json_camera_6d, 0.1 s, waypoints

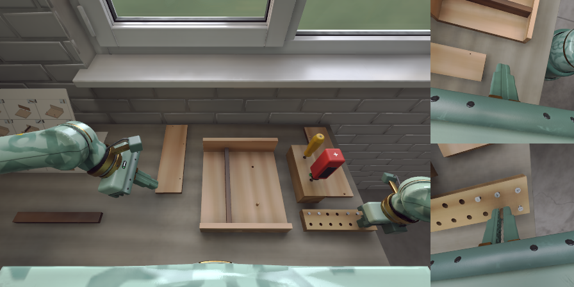R 439 235 585, 0 57 82, 100 0 0, 6. L -163 105 513, 50 49 71, 1 82 -57, 0. Base. Head 0 55. Camera 664, 0 -57 -82
{"right": {"position": [0.439, 0.235, 0.585], "rotation": [0.003, -0.819, 0.573, 1.000, 0.002, -0.002], "gripper": 0.006}, "left": {"position": [-0.163, 0.105, 0.513], "rotation": [0.864, -0.294, -0.409, 0.008, 0.820, -0.572], "gripper": 0.000}, "base": [0.000, 0.000, 0.000], "head": [0.000, 0.960]}

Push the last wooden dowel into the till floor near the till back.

{"right": {"position": [0.433, 0.214, 0.556], "rotation": [0.000, -0.818, 0.576, 1.000, 0.001, 0.002], "gripper": 0.000}, "left": {"position": [-0.163, 0.105, 0.513], "rotation": [0.868, -0.292, -0.402, 0.008, 0.817, -0.576], "gripper": 0.000}, "base": [-0.001, 0.000, 0.000], "head": [-0.016, 0.966]}
